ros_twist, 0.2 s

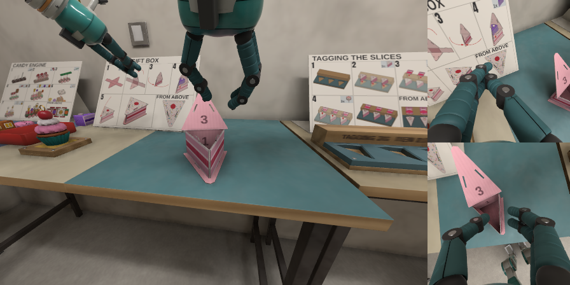R 436 -83 144, 50 -16 -85, -45 -89 -10, 30, tips 0 -24 146, 12 23 147, -12 23 146. L 648 97 202, 63 -53 -57, -71 -69 -14, 0, tips 0 -25 141, 12 -19 156, -12 -18 155. Base. Head -12 22. Camera 191 -19 159, 91 -19 -37, -21 -98 0

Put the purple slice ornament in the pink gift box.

right_twist: {linear: {x: 0.001, y: -0.002, z: 0.163}, angular: {x: 0.00, y: 0.00, z: 0.00}}
right_gripper: {position: 0.034}
right_thumb: {thumb_x: 0.000, thumb_y: 0.000, thumb_z: 0.000}
right_index: {index_x: 0.000, index_y: 0.000, index_z: 0.000}
right_middle: {middle_x: 0.000, middle_y: 0.000, middle_z: 0.000}
left_twist: {linear: {x: 0.000, y: 0.000, z: 0.000}, angular: {x: 0.00, y: 0.00, z: 0.00}}
left_gripper: {position: 0.000}
left_thumb: {thumb_x: 0.000, thumb_y: -0.005, thumb_z: -0.001}
left_index: {index_x: 0.000, index_y: -0.009, index_z: 0.002}
left_middle: {middle_x: 0.000, middle_y: 0.002, middle_z: 0.006}
cmd_vel: {linear: {x: 0.000, y: 0.000}, angular: {z: 0.00}}
head: {pan: 0.00, tilt: 0.00}
